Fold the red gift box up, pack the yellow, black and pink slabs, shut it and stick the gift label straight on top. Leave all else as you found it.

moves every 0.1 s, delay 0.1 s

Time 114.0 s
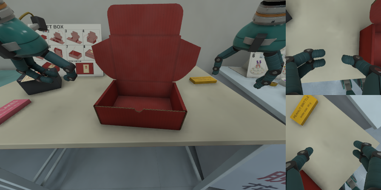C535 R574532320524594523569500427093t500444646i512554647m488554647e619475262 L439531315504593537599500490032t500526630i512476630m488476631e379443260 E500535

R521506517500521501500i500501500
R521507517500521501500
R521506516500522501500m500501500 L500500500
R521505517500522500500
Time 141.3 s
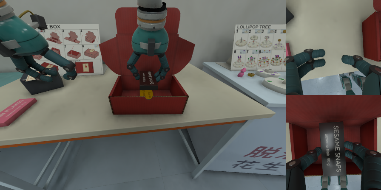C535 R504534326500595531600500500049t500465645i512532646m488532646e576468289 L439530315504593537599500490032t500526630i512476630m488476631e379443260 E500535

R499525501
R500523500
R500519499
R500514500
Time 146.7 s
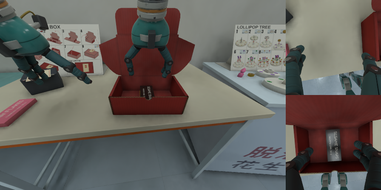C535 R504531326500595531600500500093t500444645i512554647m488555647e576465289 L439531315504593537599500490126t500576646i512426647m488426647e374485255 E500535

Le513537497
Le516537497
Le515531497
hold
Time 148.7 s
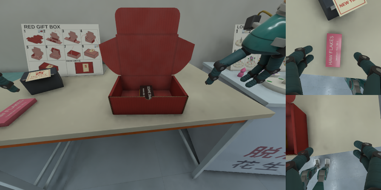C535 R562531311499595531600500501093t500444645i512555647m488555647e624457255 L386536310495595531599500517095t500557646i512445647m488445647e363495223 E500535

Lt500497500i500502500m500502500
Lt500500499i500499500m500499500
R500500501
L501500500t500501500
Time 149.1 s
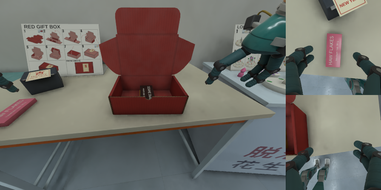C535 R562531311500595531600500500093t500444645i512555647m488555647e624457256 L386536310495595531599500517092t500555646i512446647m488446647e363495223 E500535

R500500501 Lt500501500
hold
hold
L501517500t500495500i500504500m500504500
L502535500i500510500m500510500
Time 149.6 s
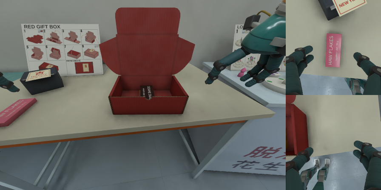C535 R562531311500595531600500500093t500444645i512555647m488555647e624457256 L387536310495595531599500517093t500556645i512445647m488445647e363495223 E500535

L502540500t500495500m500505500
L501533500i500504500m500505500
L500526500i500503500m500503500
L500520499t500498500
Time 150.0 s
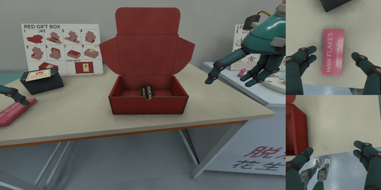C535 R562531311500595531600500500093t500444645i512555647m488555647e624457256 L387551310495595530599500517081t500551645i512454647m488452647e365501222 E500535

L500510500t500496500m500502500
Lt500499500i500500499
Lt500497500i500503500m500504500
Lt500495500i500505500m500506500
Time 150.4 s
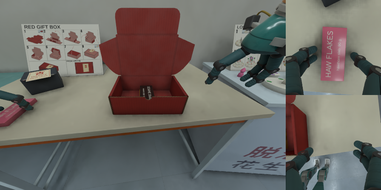C535 R562531311500595531600500500093t500444645i512555647m488555647e624457256 L387555310494595531599501517076t500548645i512456647m488454646e366503222 E500535

Lt500493500i500506500m500508500
L501501499t500488499i500510499m500512500
L501499499t500483498i500514498m500518499
L501498500t500484498i500514499m500518499
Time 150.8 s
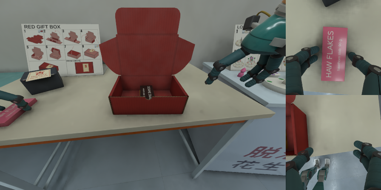C535 R562531311500595531600500500093t500444645i512555647m488555647e624457256 L387555310494595530599501517064t500541645i512462646m488458646e366503222 E500535

Lt500485497i500514498m500516498
Lt500484497i500515498
hold
hold
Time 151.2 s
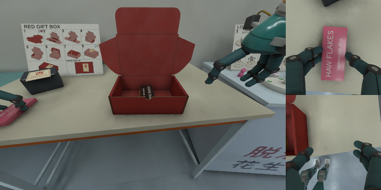C535 R562531311500595531600500500093t500444645i512555647m488555647e624457256 L387555310495595530599500517050t500535645i512468646m488468646e366503222 E500535

Lm500512498
hold
L500499500
L500497500e501502500
L500493500
L500487500
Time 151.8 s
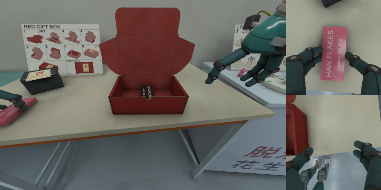C535 R562531311500595531600500500093t500444645i512555647m488555647e624457256 L387554310495595530599500517049t500535645i512468646m488468646e366503221 E500535

L504481500
L522480502
L543482504500501500500
L554482506499502500500e512509530
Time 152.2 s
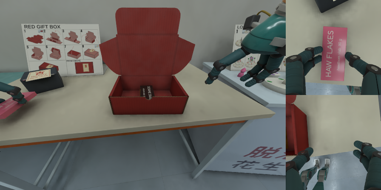C535 R562531311500595531600500500093t500444645i512555647m488555647e624457256 L391548310495595531599500517049t500535645i512468646m488468646e366501224 E500535

L555480506499503500500e516510535
L554479507e519509538
L553479507500502500500e521504540
L553478508500503500500e518491543
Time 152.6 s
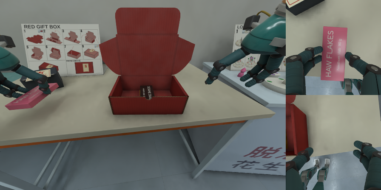C535 R562531311500595531600500500093t500444645i512555647m488555647e624457256 L414540312495595530599500514049t500535645i512468646m488468646e372505238 E500535

L552478509e516478545
L551478510499502499500e517472546
L552478510500503499500e522471545
L552481510500503500500e528475543
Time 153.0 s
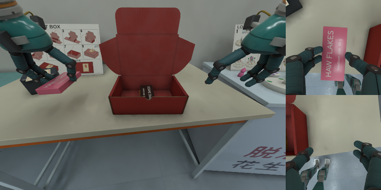C535 R562531311500595531600500500093t500444645i512555647m488555647e624457256 L439529317497595531599500511049t500535645i512468646m488468646e381497257 E500535

L553482511500503500500e534478540
L554486512500503500500e537478537
L554490512500503499500e541484533
L554497511500503499500
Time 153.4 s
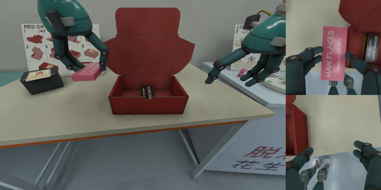C535 R562531312500595531600500500093t500444645i512555647m488555647e624457256 L459523321497595531600501507049t500535645i512468646m488468646e395487275 E500535

L555502510500503500500
L555508509500503500500
L555514507
L553520505501502499500
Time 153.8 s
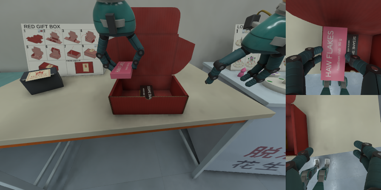C535 R562531311500595531600500500093t500444645i512555647m488555647e624457256 L486524326499595530600500503049t500535645i512468646m488468646e415486285 E500535

L548521504
L529514502501502500500
L510505501
hold
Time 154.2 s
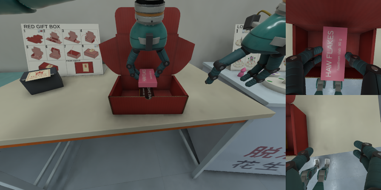C535 R562531311500595531600500500093t500444645i512555647m488555647e624457256 L502532327499595531600501500049t500535645i512468646m488468646e432488288 E500535

L499500500500500499500
L499502500
L500513500
L500526500
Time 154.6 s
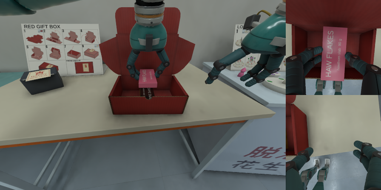C535 R562531311500595531600500500093t500444645i512555647m488555647e624457256 L502532327500595531600500500049t500535645i512468646m488468646e432488288 E500535

L499531499
L500527500
L500520500
L500514500
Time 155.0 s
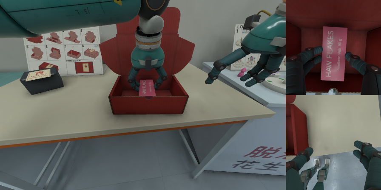C535 R562531311500595531600500500093t500444645i512555647m488555647e624457256 L502544327500595531600500500049t500535645i512468646m488468646e432494286 E500535

L500508500
hold
hold
L500501499t500488498i500510498m500509499
L500500499t500496500i500504500m500503500e500504498
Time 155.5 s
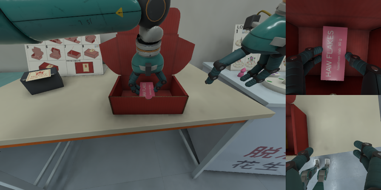C535 R562531311500595531600500500093t500444645i512555647m488555647e624457256 L502547328500595531600500500049t500535645i512468646m488468646e432495286 E500535

L499499500t500501500i500499500m500499500
L500499500t500502500i500498500m500498500
L500499500t500503500i500497500m500497500
L500496500t500503500i500496500m500496500
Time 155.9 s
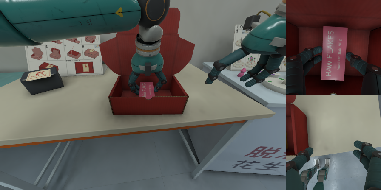C535 R562531311500595531600500500093t500444645i512555647m488555647e624457256 L502547327500595531600500500053t500537645i512467647m488466646e432496285 E500535

L500488500t500507500i500491500m500492500
L500477500t500505500
L500464500
L500458500m500497500
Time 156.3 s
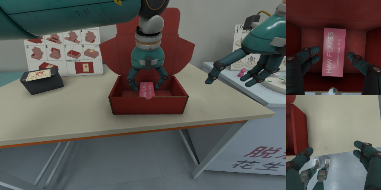C535 R562531311500595531600500500093t500444645i512555647m488555647e624457256 L502542327500595531600500500066t500543645i512460647m488460646e432494286 E500535

L500471500t500501500
L500490500
hold
R500500500
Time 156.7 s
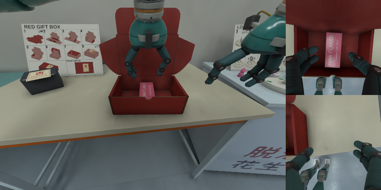C535 R562531312500595531600500500093t500444645i512555647m488555647e624457256 L502530327500595531600500500069t500544645i512458647m488457646e432488288 E500535

R500499501499501500500t500506500i500496500m500496500 L498498499499499500500t500496500i500504500m500504500
R497492505493507500500t500514500i500489500m500488500 L484486493493493500500t500488500i500512500m500512500e490489502
R494485511486513500500i500489500m500488500 L469474488486487499500t500488500i500512500m500512500e479473504
R492481514483516501500t500508500i500489500m500488500 L464470488483484498500t500499500i500501500m500501500e474465503
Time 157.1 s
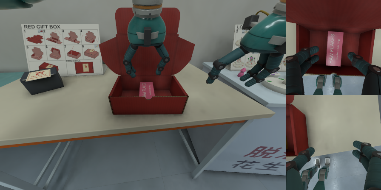C535 R562531312500596529600500499088t500447645i512553647m488553647e623457258 L501529327500596529600500502066t500542645i512459647m488459647e430486289 E500535

R492482514483517502500i500488500m500488500 L467473489482483498500t500493499i500505499m500505499e476466501
R493482514483517504500t500502500i500488500m500488500 L472476492482483497500t500499500i500501500m500501500e479469499
R494482514483516505500t500505500i500489500m500490500 L475478495482483495500t500492499i500507499m500507499e480472497
R495482515484516506500t500511500i500495500m500495500 L477481498483483494500t500498500i500503500m500502500e481478495
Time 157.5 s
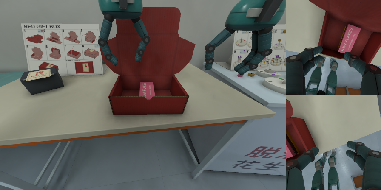C535 R559522318501600502596500472061t500458645i512536647m488536647e614455268 L485516321499600502596500528046t500532645i512468646m488468646e420472289 E500535

R495483516484516506500t500501500i500499500m500499500 L478483500484483493500t500495500i500503500m500503500e484489495
R495484516484516507500t500505499i500495499m500495499 L481485503484484493500t500490498i500507499m500507499
R496484516485516508500t500503500i500498500m500498500 L482486504484484492500t500501501i500500501m500500501
R497484516486517509500t500505500 L484487506485483490500
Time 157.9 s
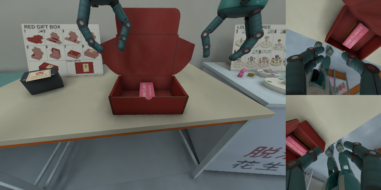C535 R556515323489597478587499450050t500464645i512531647m488530646e605456275 L477509320511597479586501551036t500526645i512473646m488472646e413466287 E500535

R497484515487517510500t500501500i500499500 L485488507486483490500m500497501
R496485515487516511500t500506499i500494499m500495499 L486490509487484489500t500503500i500498500
R497486515487516511500t500502500i500500499m500500501 L488490510488484488500
R497487515488516512500t500504500i500498500m500497500 L489491512488484488500
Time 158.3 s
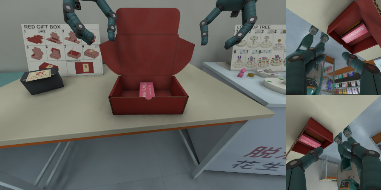C535 R554507330468588464572499431042t500468645i512528646m488528646e598458280 L471503322533588465571502570041t500529646i512472647m488471647e408468285 E500535

R497487514489517513500t500499501i500503501m500502501 L490492513489484487500
R496487514490517514500m500502500 L491492514490483486500
R496487514491516514500i500502500m500502500 L491492515491483485500
R495488513492516515500 L491493516492484485500
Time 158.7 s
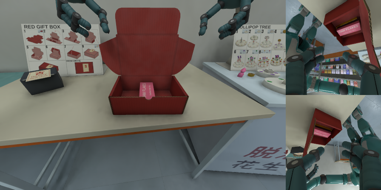C535 R552501336443572462553497415040t500470646i512528647m488528647e591461284 L467499328557573462553503585042t500530645i512471647m488471647e404472283 E500535

R495489512492516515500 L492493517493484485500
R495490512493516516500 L493492519493483484500
R494490512494517517500 L493492520494483483500
R494491511495517517500 L494493520496484483500
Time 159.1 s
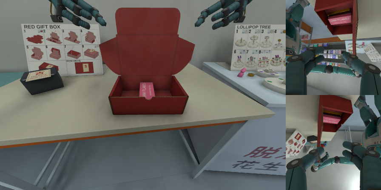C535 R549496342420553471533497405042t500470646i512529646m488529647e590466284 L464495335580553472531503595042t500530645i512471647m488471647e400477280 E500535

R493491510497517517500 L494492521497484483500
R492492509498516517500 L494491522497483483500
R493493508498515516500 L495492521498484484500
R495495505499510511500 L497495514499490490500
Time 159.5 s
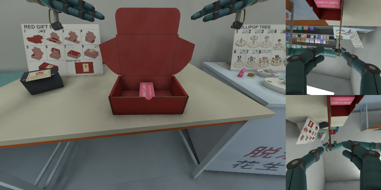C535 R546491347405530490509497400042t500470646i512529646m488529647e602473278 L462491345595530491508504600042t500530645i512471647m488471647e397484277 E500535

L499498505500496496500
R500500500
hold
hold
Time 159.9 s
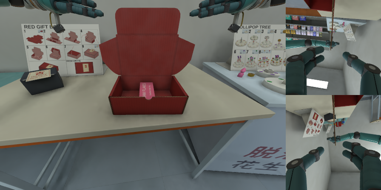C535 R544490348402521499501496400042t500470646i512529646m488529647e606477274 L461489349598521500499504600042t500530645i512471647m488471647e395487275 E500535

hold
R485504500t500506500i500495500m500495500 L516503500t500495500i500505500m500505500
R470507500 L531507501
R466508500t500506500i500495500m500494500 L535508500t500495500i500505500m500505500
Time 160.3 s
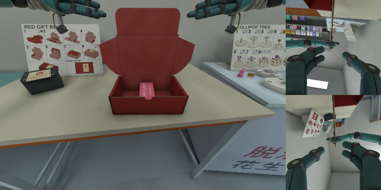C535 R540491348402521498501496400037t500472646i512527646m488527647e605477274 L466490349598521500499504600038t500528645i512473647m488473647e396487276 E500535

R472505500t500506500i500495500m500494500 L529506501t500495500i500505500m500505500
R478504499t500506500i500495500m500494500e497500503 L523504500t500495500i500505500m500505500
R484503499t500506500i500495500m500494500 L516503500t500495500i500505500m500505500
R491502500t500506500i500495500m500494500 L509502500t500495500i500505500m500505500
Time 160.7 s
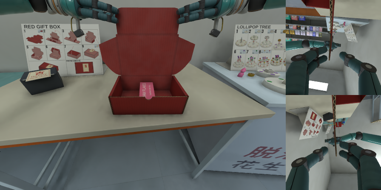C535 R529493348402521498501496400023t500480646i512521646m488520647e603479276 L477493349598521500499504600025t500522645i512479647m488479647e401490278 E500535

Rt500506500i500495500m500494500 Lt500495500i500505500m500505500
Rt500506500i500495500m500494500 Lt500495500i500505500m500505500
Rt500506500i500495500m500494500 Lt500495500i500505500m500506500
Rt500506500i500495500m500494500 Lt500495500i500505500m500506500
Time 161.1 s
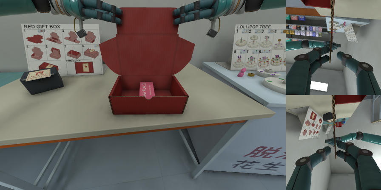C535 R527493348402521498501496400010t500487646i512515647m488513647e602479276 L479493349598521500499504600014t500516645i512485647m488485647e401490278 E500535

Rt500506500i500495500m500494500 Lt500495500i500506500m500506500
Rt500505500i500495500m500494500 Lt500495500i500506500m500506500
R500500499501500500500t500501499i500495500m500498499 L500500499502500500500t500495500i500506499m500501499
R500501494511500500500i500495500 L500501494512500500500t500495500i500500499m500500499
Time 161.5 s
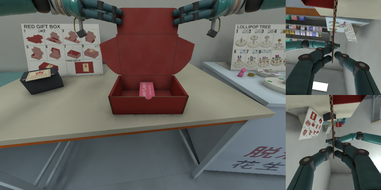C535 R527493348402521499501496400001t500491646i512510647m488509648e602479276 L479493349598521500499504600004t500511645i512489647m488489647e401490278 E500535

R500503488522500500500t500504499i500499500m500497499 L500503489522500500500t500496498i500505498m500505498
R500504484528500500500t500514494i500493496m500490496 L500504484527500500500t500487493i500513494m500513495
R500505484528500500500t500523488i500485492m500483492 L500505483528500501500t500479487i500521490m500519491
R500507483528500500500t500528483i500479489m500480489 L499506483528500501500t500477486i500522489m500518491
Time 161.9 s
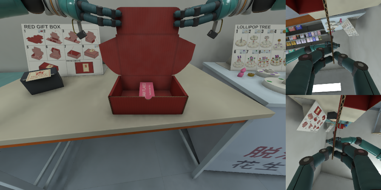C535 R527494344402520504500523403000t500492646i512510647m488506647e609482271 L479493345598520505499477597000t500508645i512490647m488493646e396495273 E500535

R501508482528500500500m500481490 L499508483528500500500t500477486i500522489
R501510482529500500500 L499510483529500500500
R501512483529500500500 L499511484529499501500
R501513484528500500500 L499513485528499501500
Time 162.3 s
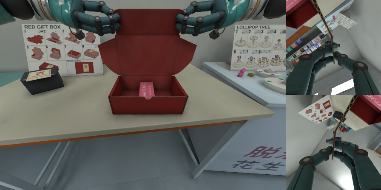C535 R527496336402515513500565424000t500493646i512508646m488505646e616488262 L479495336598515513500435576000t500507645i512492646m488495645e391503265 E500535

R501514485528500499500 L499513486528500501500
R501515486528499499500 L499514487528500500500
R501516487528499500500 L499514488528499500500i500519491
R501517488528500500500 L499515489528499500500
